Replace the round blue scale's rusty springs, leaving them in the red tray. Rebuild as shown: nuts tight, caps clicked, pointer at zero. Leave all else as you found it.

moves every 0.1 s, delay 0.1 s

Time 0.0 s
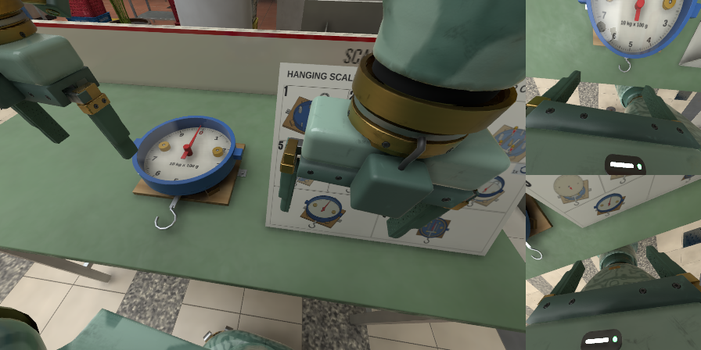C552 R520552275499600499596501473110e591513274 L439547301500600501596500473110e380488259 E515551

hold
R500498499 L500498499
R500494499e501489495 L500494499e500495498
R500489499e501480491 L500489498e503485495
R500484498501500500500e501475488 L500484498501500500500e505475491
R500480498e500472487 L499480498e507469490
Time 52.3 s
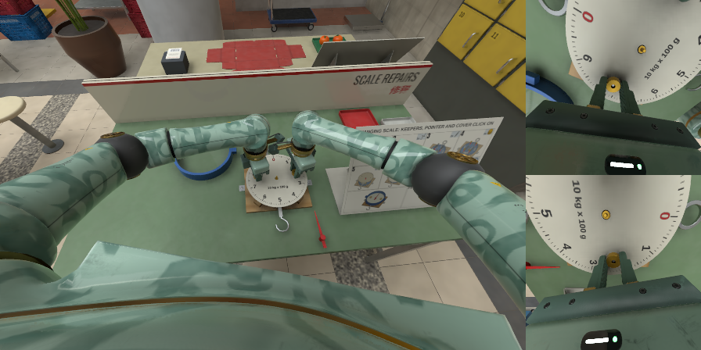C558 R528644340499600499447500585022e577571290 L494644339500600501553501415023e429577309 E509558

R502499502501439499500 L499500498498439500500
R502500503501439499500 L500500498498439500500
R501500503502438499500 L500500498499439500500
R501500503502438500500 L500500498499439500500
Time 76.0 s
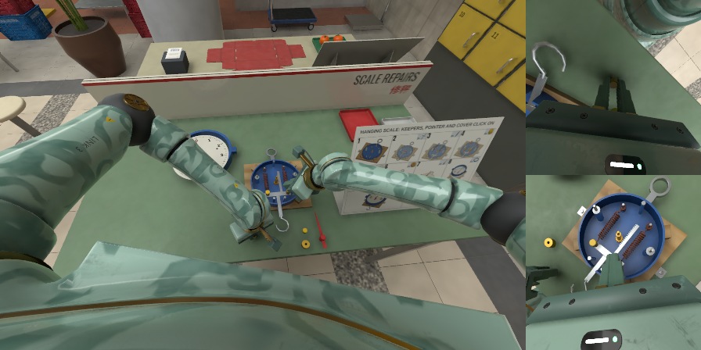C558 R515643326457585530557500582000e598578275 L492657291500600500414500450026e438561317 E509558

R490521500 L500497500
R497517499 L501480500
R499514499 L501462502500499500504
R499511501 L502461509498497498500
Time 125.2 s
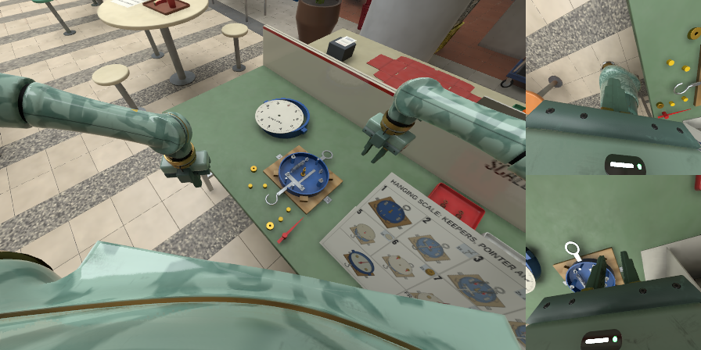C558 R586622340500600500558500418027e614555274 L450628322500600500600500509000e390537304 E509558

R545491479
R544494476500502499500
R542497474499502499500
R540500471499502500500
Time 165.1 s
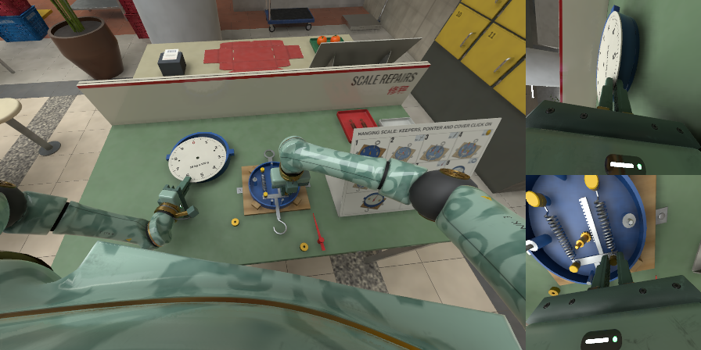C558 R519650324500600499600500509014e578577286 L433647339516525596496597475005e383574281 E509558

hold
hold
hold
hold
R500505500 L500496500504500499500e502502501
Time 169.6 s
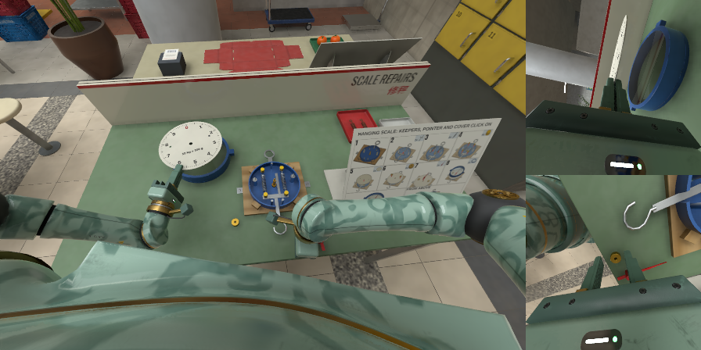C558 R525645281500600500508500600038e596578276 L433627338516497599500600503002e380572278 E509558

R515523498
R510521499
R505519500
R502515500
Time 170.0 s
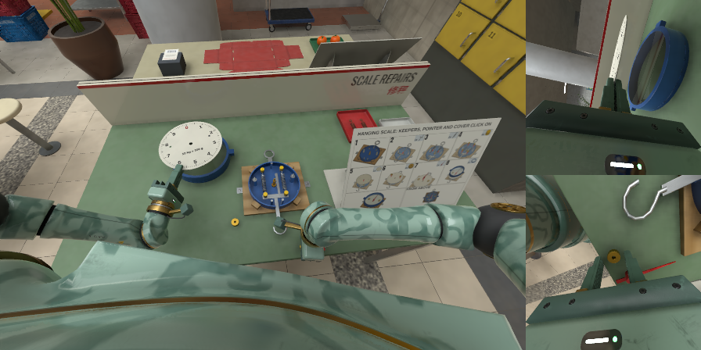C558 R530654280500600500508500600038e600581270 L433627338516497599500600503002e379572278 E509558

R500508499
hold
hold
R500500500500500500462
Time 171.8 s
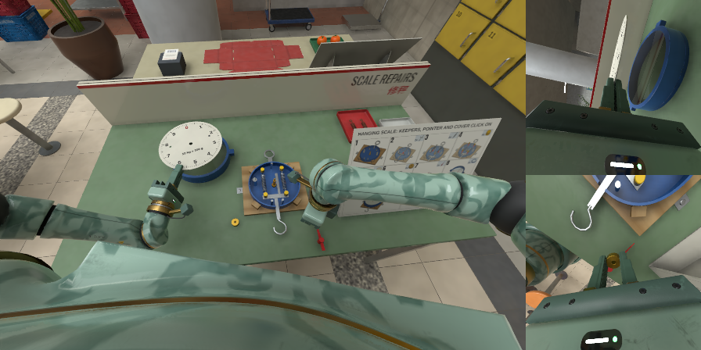C558 R534637299500600500554500584022e603571276 L433627338516497599500600503002e380572278 E509558

R495483543500531500500
R486484542500528500500
R478483543501526500500
R471484542501525500500
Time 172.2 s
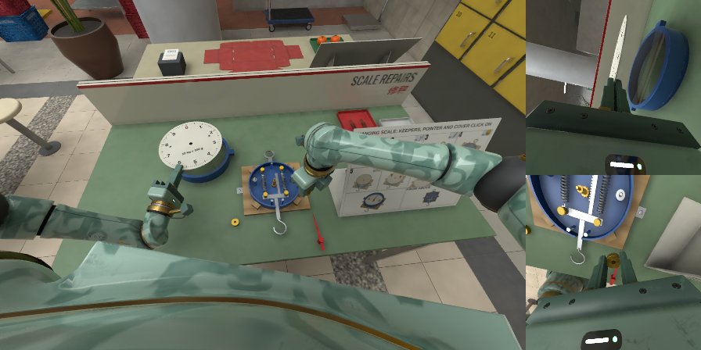C558 R531630318500600500585500553022e597565284 L433627338516497599500600503002e380572278 E509558

R468485541501524500500
R467485540501524500500
R470486537501522501500
R478490526501516501500
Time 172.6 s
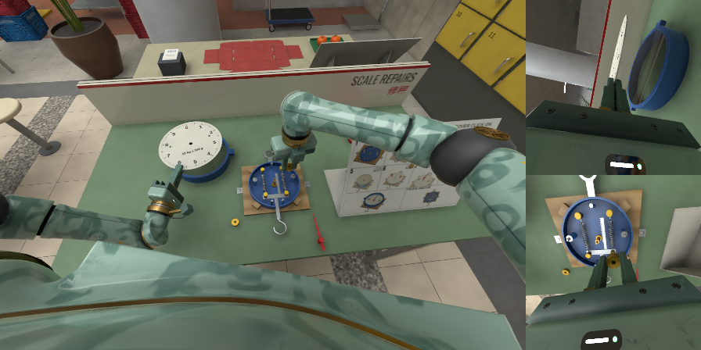C558 R518624335500600500598500520022e580560293 L433627338516497599500600503002e380572278 E509558

R488495514501508500500
R496498506
R499499501501500500500
hold
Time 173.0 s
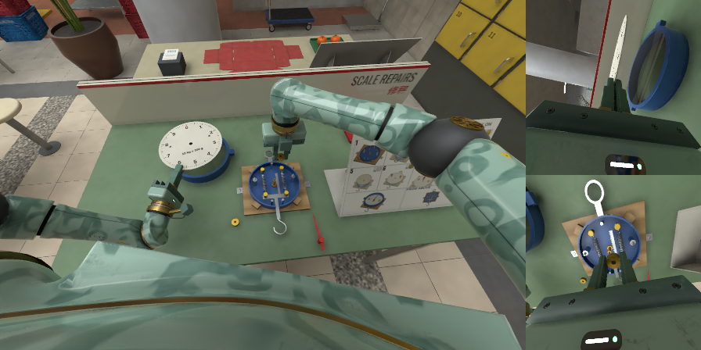C558 R513622341500600500600500509022e570558296 L433627338516497599500600503002e380572278 E509558

hold
hold
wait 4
L523500491501502499500e508507507
L545500483501505499500
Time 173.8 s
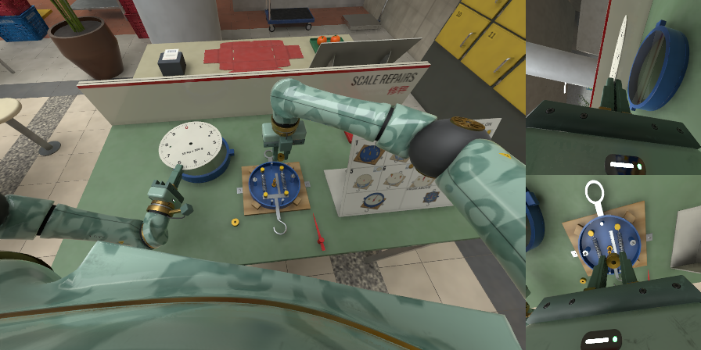C558 R513622341500600500600500509022e570558296 L433627338516497599500600503002e380572278 E509558

R501499500 L555499480501506500500
L555499480501507500500
L555500479501507500500e525521509
L555499479501506500500e528521509
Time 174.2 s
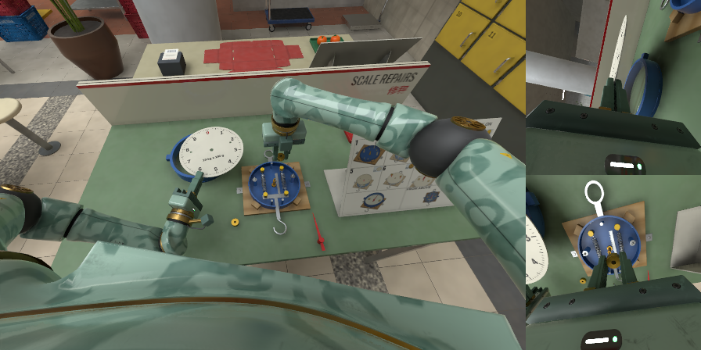C558 R513622341500600500600500510022e570558296 L453628331524497597500600503002e387580281 E509558

L555499480500506500500e530522507
L555500480500506500500e531521505
L554500479501507499500e534521505
L553500479501507499500e535520503
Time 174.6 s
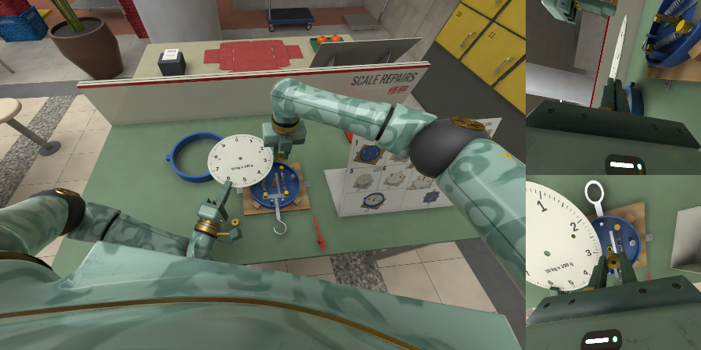C558 R513622341500600500600500509022e570558296 L477628322532498595500600502002e400590284 E509558

L547504482501506500500e533517501
L540508485501505500500e531515499
L525518490e524512496
L511525495500501500500
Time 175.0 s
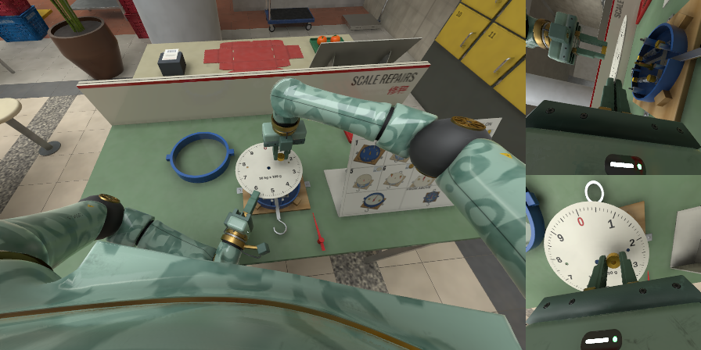C558 R513622341500600500600500510022e570558296 L497630315540497592501600503002e415597284 E509558

L502521498
L500513499
L500507499
L500502500
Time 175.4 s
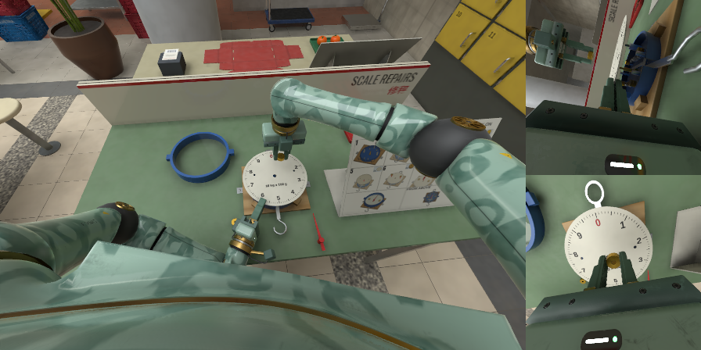C558 R513622341500600500600500510022e570558296 L500639313541497591501600503002e420601281 E509558

hold
hold
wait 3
L500500499
L500502499500501500500
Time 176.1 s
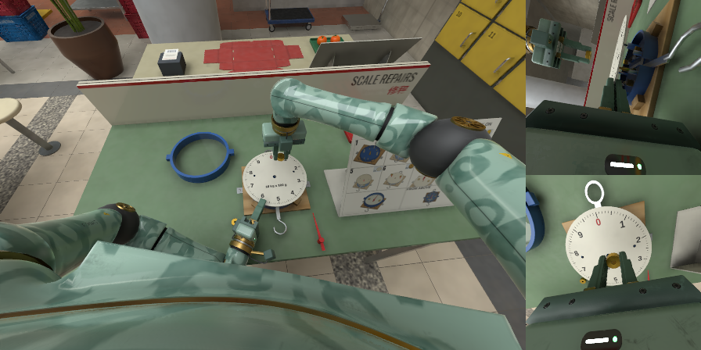C558 R513622341500600500600500510022e570558296 L500640313541497591501600502002e420601281 E509558

L500504499499501500500
L500505499498501500500
L500506499498500500500
L500506499498500501500
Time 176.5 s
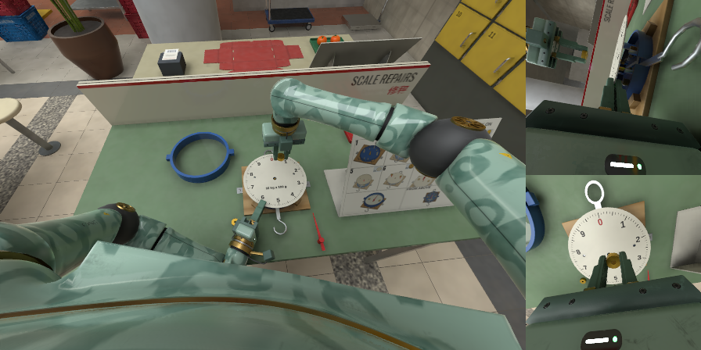C558 R513622341500600500600500510022e570558296 L500642313542500591500600500002e420601281 E509558

L500507499494500503500
L500507499491500504500
L500506499493500503500
L500504499495500502500
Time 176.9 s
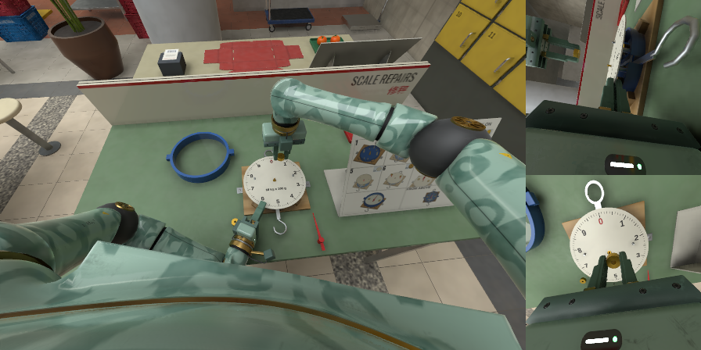C558 R513622341500600501600500510022e570558296 L500644313541508591496600493002e419601282 E509558

hold
hold
L500502499497501501515
hold
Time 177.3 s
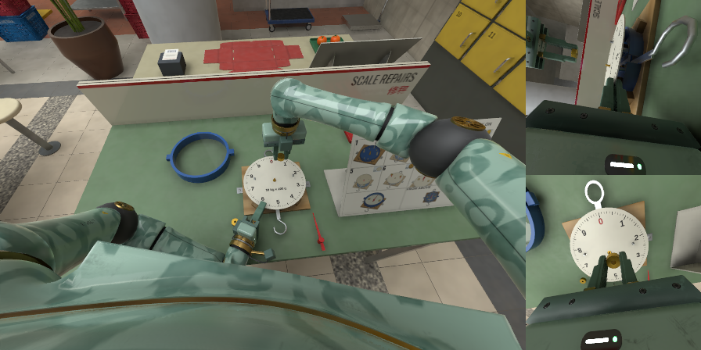C558 R513622341500600500600500510022e570558296 L500645313541509591496600492002e419600282 E509558

hold
L500500500
L499500499499500500500
L496499493496500501500
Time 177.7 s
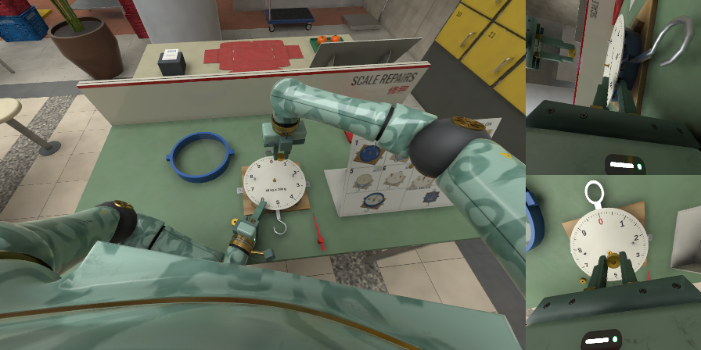C558 R513622341500600500600500510022e570558296 L500645313542512590495599489017e419600282 E509558

L493498488493500503500
L492496489486502507500e484487511
L492494495480505510500e481477521
L492490499477508512500e478469527
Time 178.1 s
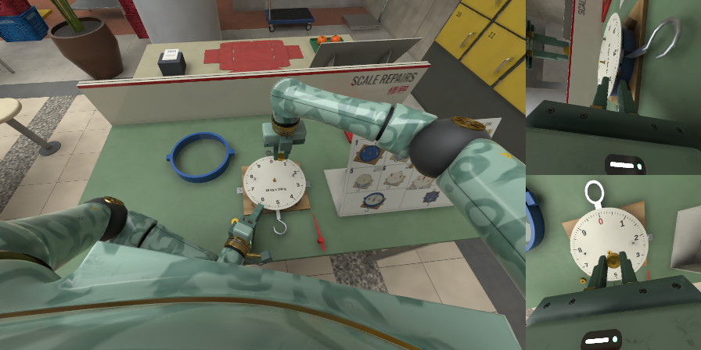C558 R513622341500600501600500510022e570558297 L497644309542528586487596475017e415598284 E509558

L491488501477510513500e478464528
L489487502477512514500e480458530
L488486502478511514521e484455529
L489490501479502509500e491468520
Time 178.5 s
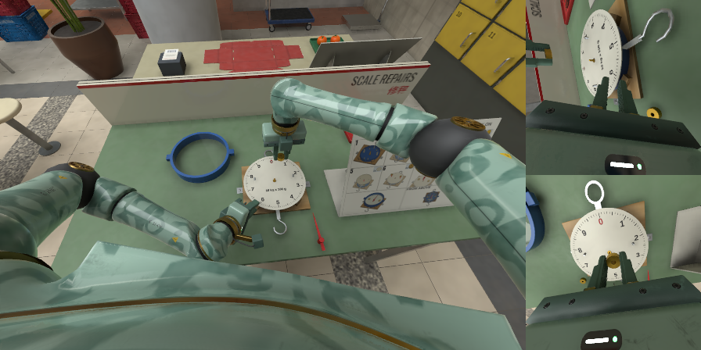C558 R513622341500600500600500510022e570558296 L492640310544562565465578449017e406583295 E509558

L490495501480490504500e498485510
L490500501482480501500e503500503
L490503500483475500500e506507499
L491506498483473500500e508510498
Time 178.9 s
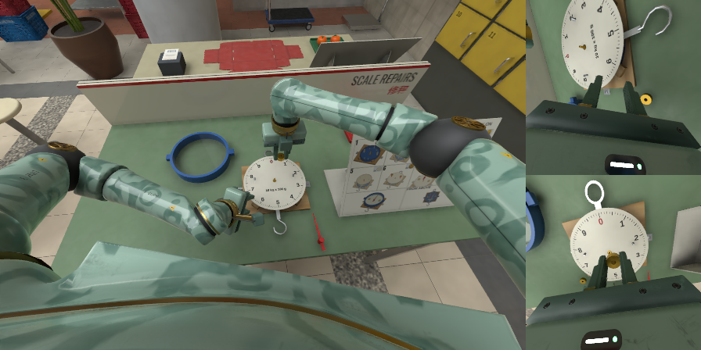C558 R513622341500600500600500510022e570558296 L488638310530580551473559424038e403575300 E509558

L492506497483472500500e509509498
L492506497484472500500e508508499
L492506497484472499500e507505500
L493507496484473499500
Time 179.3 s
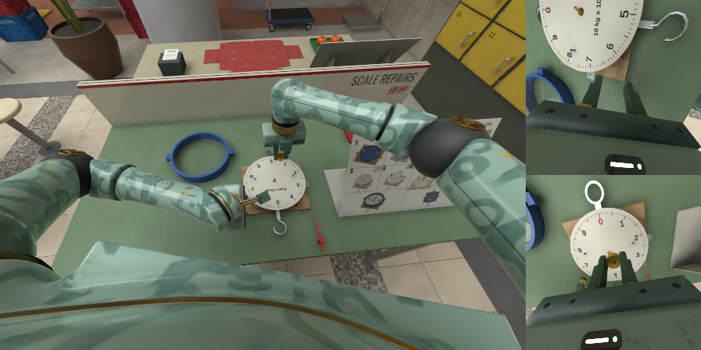C558 R513622341500600500600500510022e570558296 L484641309513591538508538408038e407579300 E509558

L493506496484473500500
L493506495484473500500
L494505495484473499500
L495505495484473499500
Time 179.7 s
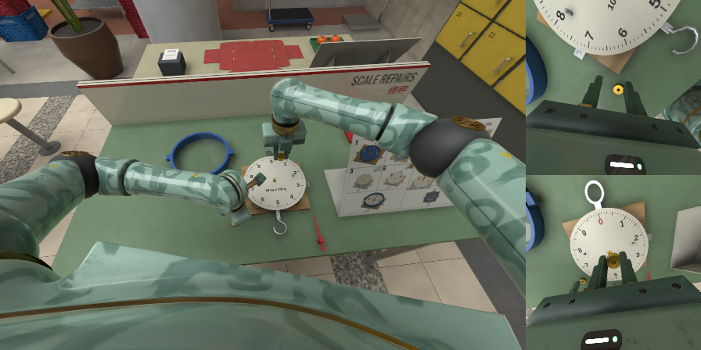C558 R513622341500600500600500510022e570558296 L481643307502598519546516412038e409580300 E509558

L495505495485475499500
L497503497489483500500
L498501498495491500500
L500500499498497500500
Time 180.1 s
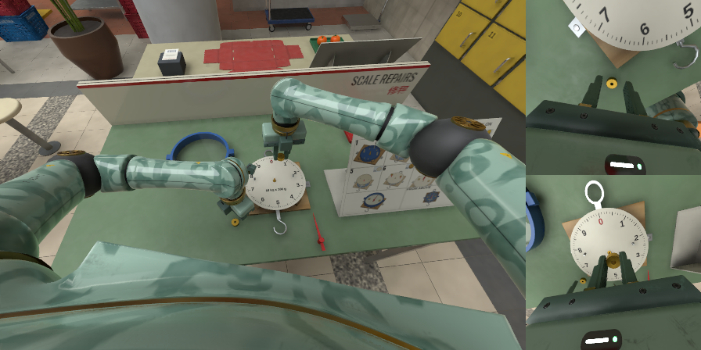C558 R513622341500600500600500510022e570558296 L480645306500600501571500429038e409580300 E509558

hold
hold
hold
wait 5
R503501499500486500500 L494509494
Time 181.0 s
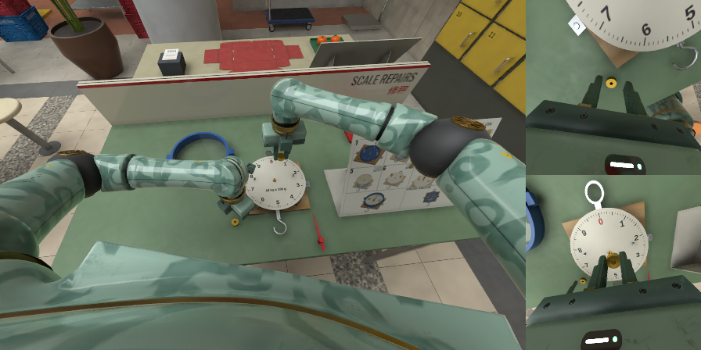C558 R513622341500600500600500510022e570558296 L480645306500600500571500430038e409579300 E509558

R507503498500472500500 L490518489
R509504498500467500500 L490521489
R509503498500466500500 L494520493
R509504498500466500500 L497518496
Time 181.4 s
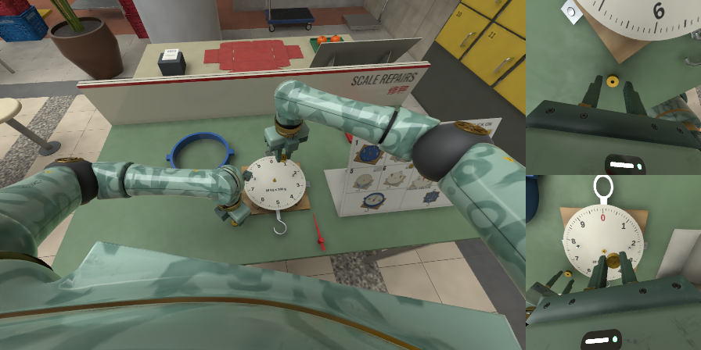C558 R516623340500600500592500540022e572560295 L477651302500600500571500430038e406582297 E509558

R509504498500466499500 L499515499
R508504498500466499500 L500508499501500499500
R508504498500466500500 L500502500501500499462
R509504498500466500500
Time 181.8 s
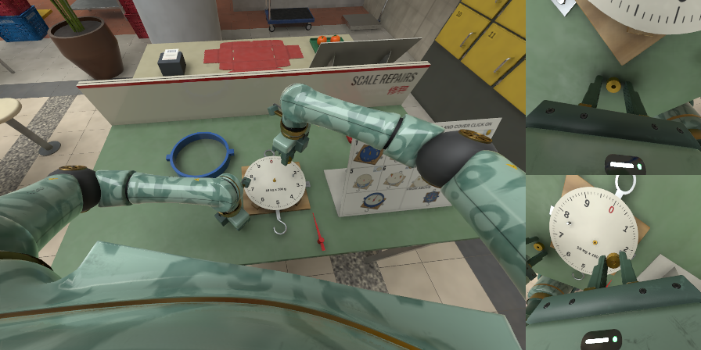C558 R519625340500600500561500580022e575562294 L476658301500600500571500430038e406585294 E509558

R509503498500465499500
R508504498500466499500
R507504498500466500500
R506504498500466500500
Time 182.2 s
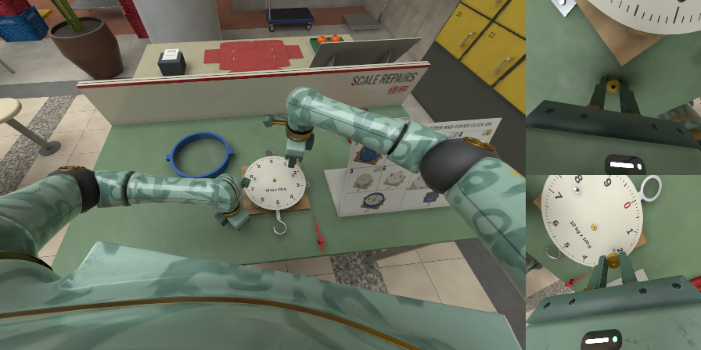C558 R523627339500600500508500600022e579565292 L476658302501600500571500430023e406585294 E509558

R505504498500466500500
R504504499500466500500
R504504500501466500500
R503504499501466500500
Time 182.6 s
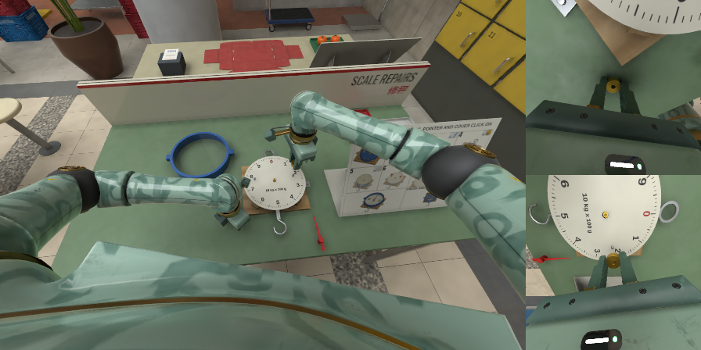C558 R525629338500600500464500593022e579567291 L476658302501600500571500430023e406584294 E509558

R502505499500465500500
R501505499500465499500
R500504500500466500500
R500504500500466500500
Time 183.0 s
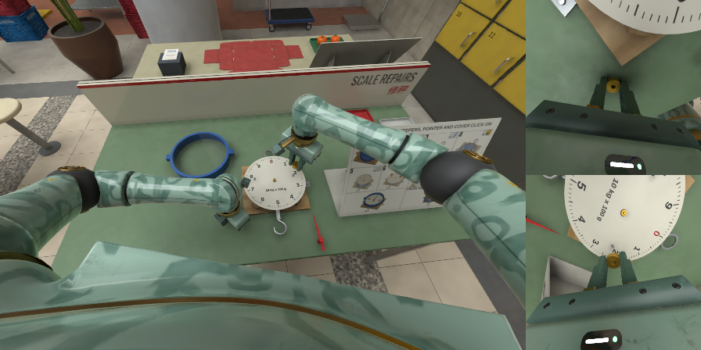C558 R526631338500600500423500564022e580569290 L476658302501600500571500430023e406584294 E509558

R501505499501466500500
R501505499501466500500
R500505500500466500500
R499505500500465500500
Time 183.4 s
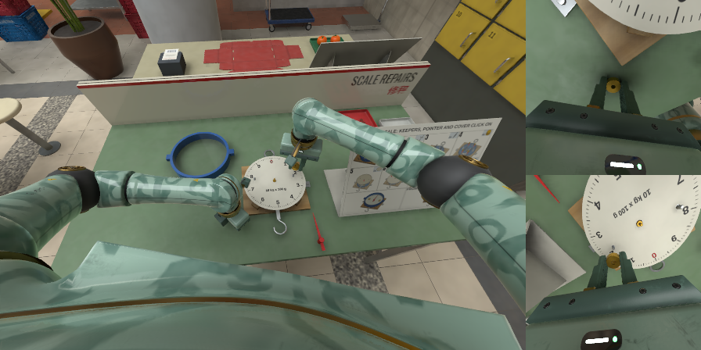C558 R526633338500600500402500519022e579571289 L476658302501600500571500430023e406584294 E509558

R500505500501466500500
R500504499501466500500
R500504499500468500500
R500502500500479500500
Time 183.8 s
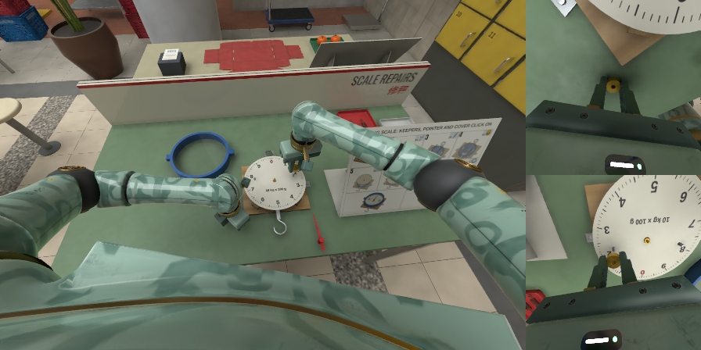C558 R526636338499600500405500469022e579573288 L476658302501600500571500430023e406584294 E509558

R500501500500489500500
hold
hold
hold
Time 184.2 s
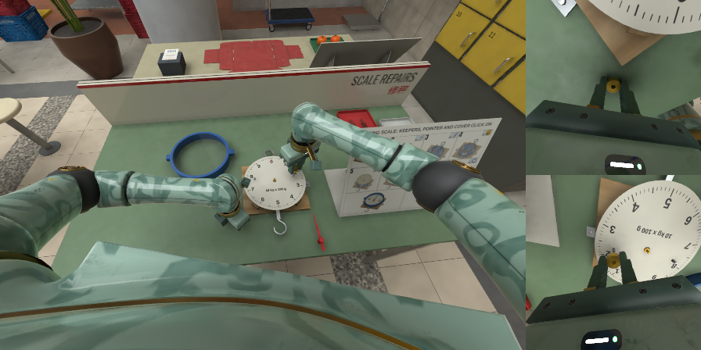C558 R526636338499600500414499450022e578573288 L476658302501600500571500430023e406584294 E509558

hold
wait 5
R500507499 L500486499
R500514499499499499500 L500471499
R500514499 L500458500
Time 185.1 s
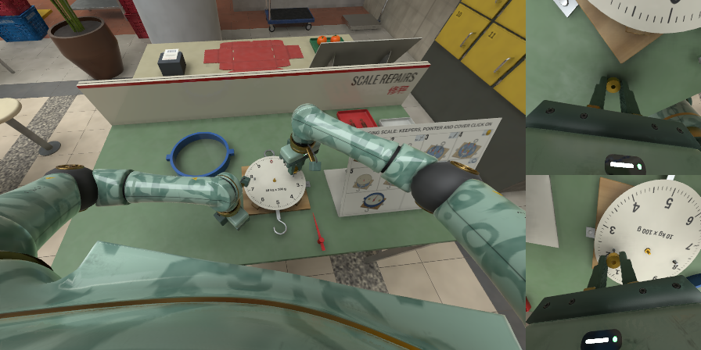C558 R526639338500600499413499450022e578574288 L476654302501600501571500430023e406584294 E509558

R499509499 L500453501499499501500
R500506499 L502460506499492501500
R500506500 L506473513500485501500
R500507500 L511486522500476500500
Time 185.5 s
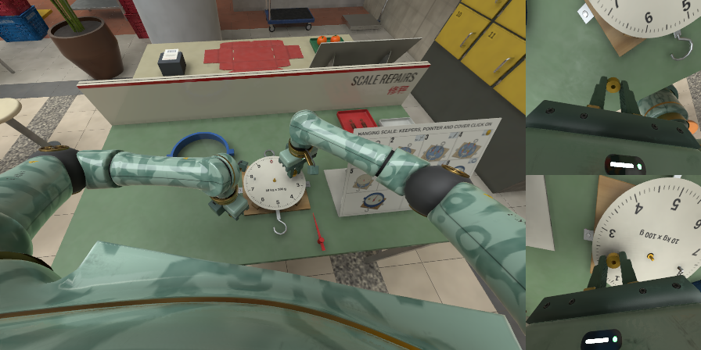C558 R526643338500600499414500449022e576576287 L477637303500600500577500436023e404576300 E509558

R500508500 L513495529499470500500
L514499532499468500500
L514500531500468500500
L514500531501467500500
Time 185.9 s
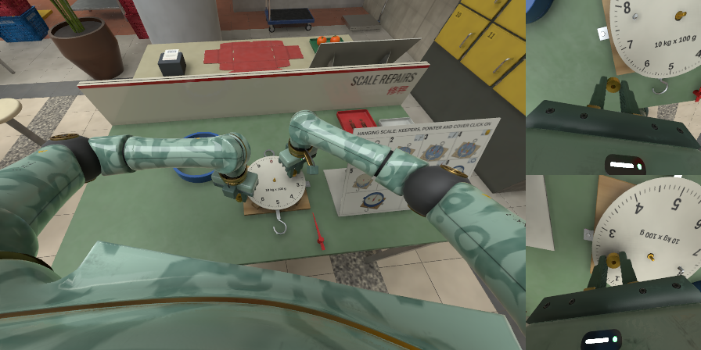C558 R526643339500600499414500449022e575576288 L482635315500600499596500473023e410574305 E509558

L514500531501467500500
L514499531500468499500
L514500531500468499500
L513503530500469500500
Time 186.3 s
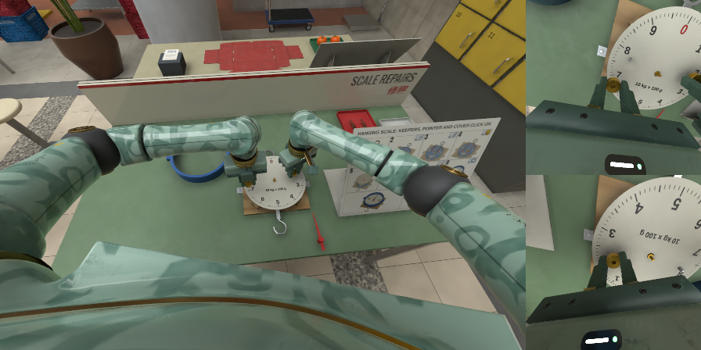C558 R526643339500600499414500449022e575576288 L489635329500600500596500527023e420572310 E509558

L512505526501473500500
L507503516501484500500
L502501506
L500500502
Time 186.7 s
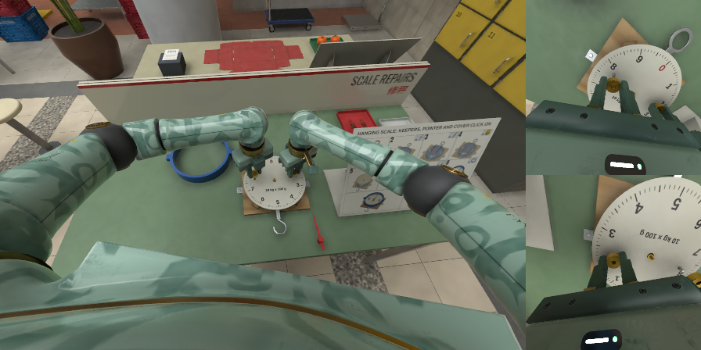C558 R526643338500600499414500449022e575576288 L492636336500600500586500551023e425572311 E509558

L500500501500500500500
hold
hold
hold
hold
R501509499
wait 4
L500501501
hold
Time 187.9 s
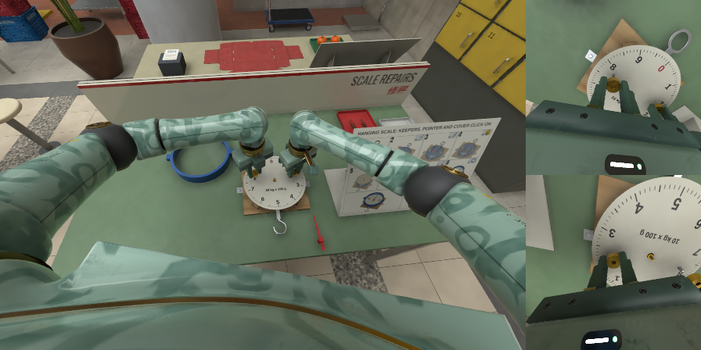C558 R526643339500600499414500449022e576576287 L492636336500600500586500551023e425572311 E509558

hold
hold
R501496498 L500507502
R501484498501500500500 L499514502
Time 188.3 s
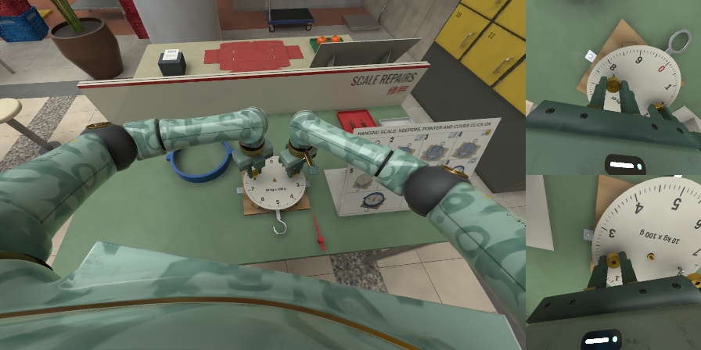C558 R526642338500600499414500449022e576576287 L492637337500600500586500551023e425573311 E509558

R500480499 L499513501
R500486498 L499508499
R500494498 L500506499
L500506500
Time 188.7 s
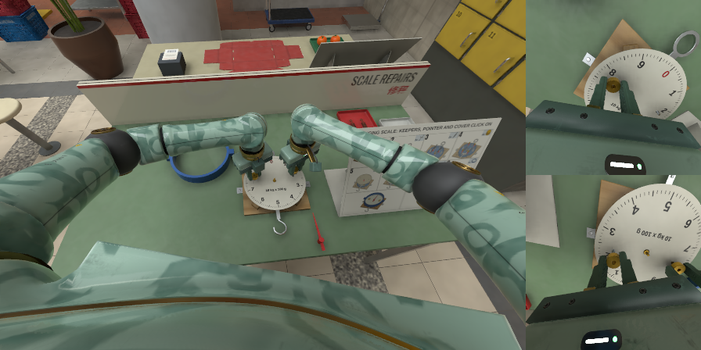C558 R526636337500600500414500449022e579574288 L492641337500600500586500551023e426574310 E509558

L500506500
L500506500
hold
hold
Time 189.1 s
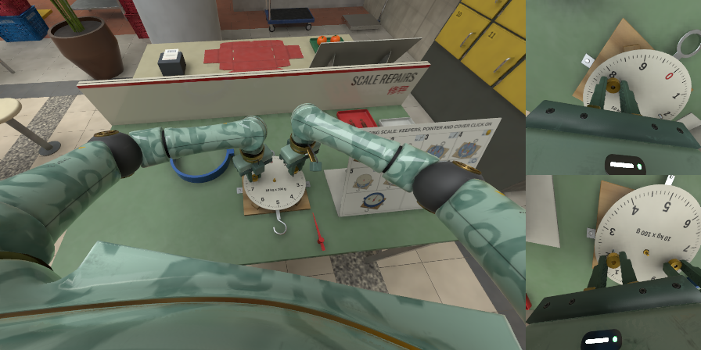C558 R526636337500600500414500449022e579573288 L492644337500600500587500550023e426576309 E509558

hold
L500502500
R500501500
R500508501
R500514503499501501500
R500514502
R500510501500500500500
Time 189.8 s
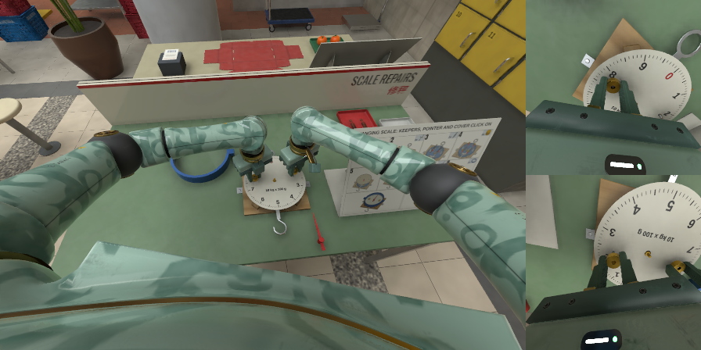C558 R526640338500600499414499450022e577575287 L492644337500600500587500550022e426576309 E509558

R500507500
R500506500
R500507500
R500510500
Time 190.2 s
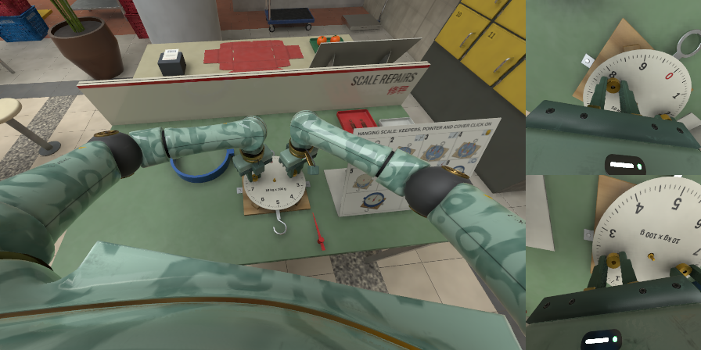C558 R526643338500600499414499449022e576576287 L492644337500600500587500550022e426576309 E509558

hold
hold
hold
R501497498
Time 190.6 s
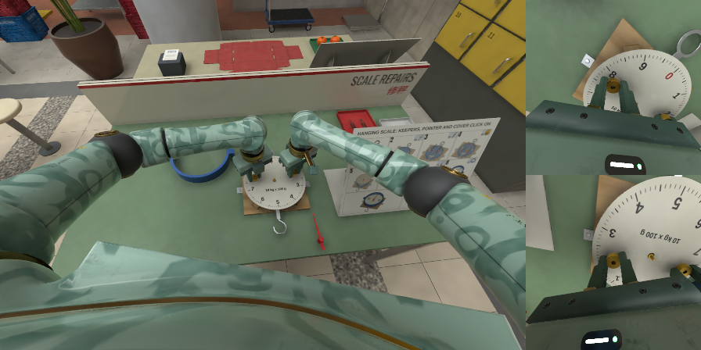C558 R526643339500600499414499449022e576576287 L492644337500600500587500550022e426576309 E509558

R501485497
R500481498501500500500
R500486499
R500494500
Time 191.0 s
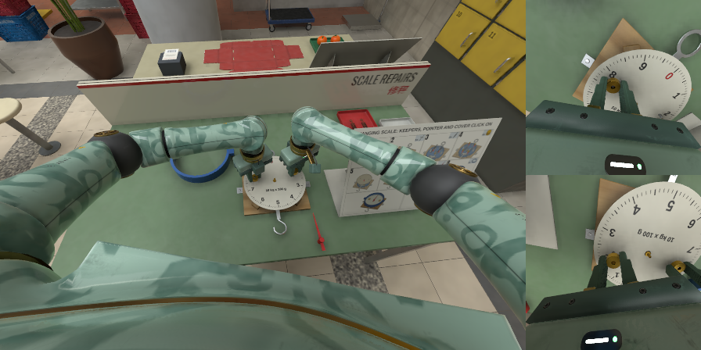C558 R526638337500600500414500449022e578574287 L492644337500600500587500550022e426576309 E509558

hold
hold
hold
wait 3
R500506501499501500500
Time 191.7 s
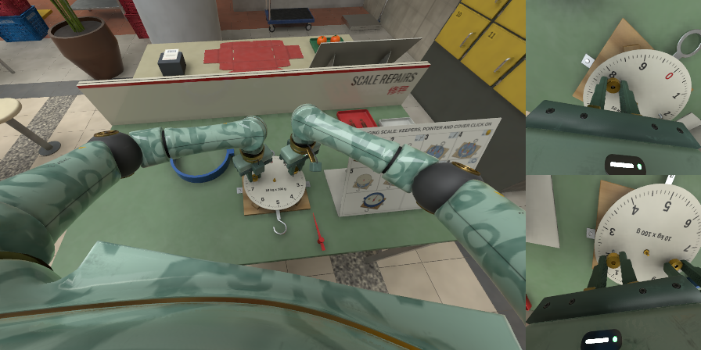C558 R526637338500600500414500449022e579574288 L492644337500600500587500550022e426576309 E509558

R500512502
R499512502499501500500
R500509501
R500507500
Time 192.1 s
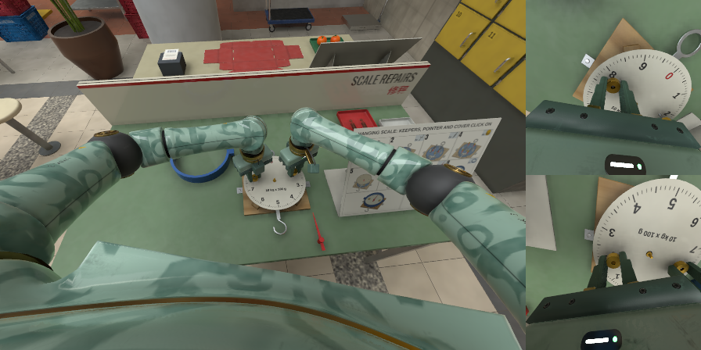C558 R526641338500600498413499451022e576575287 L492644337500600500587500550022e426576309 E509558

R500506500
R500506500
R500506500
hold
